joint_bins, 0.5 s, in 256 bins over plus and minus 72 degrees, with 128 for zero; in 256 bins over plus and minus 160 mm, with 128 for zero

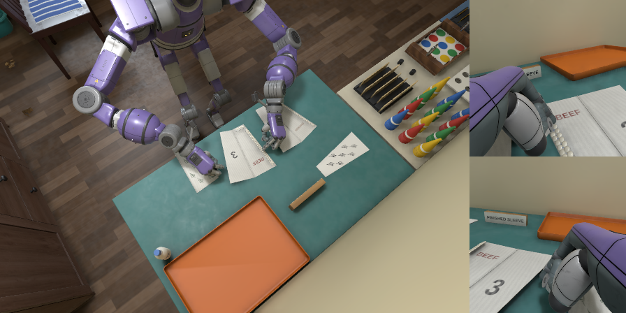R joints 96 57 -79 104 36 -25 77, 614 -133 28, 22 54 -81, 96 2 28, 0, tips 21 44 80, 17 48 125, 6 44 75, -10 40 66. L joints 73 36 -46 105 29 -48 62, 623 54 30, 24 -52 -82, -96 -2 -28, 0, tips 21 -44 80, 18 -47 124, 7 -44 74, -10 -40 66. Torso joints 304. Base. Camera 937 -250 1021, -32 17 -93, 46 89 1

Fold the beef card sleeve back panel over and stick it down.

129 127 126 126 129 129 127 0 128 128 128 128 128 128 128 128 128 128 128 128 125 126 127 123 125 134 127 0 128 128 128 128 128 128 128 128 128 128 128 128 127 128 128 128
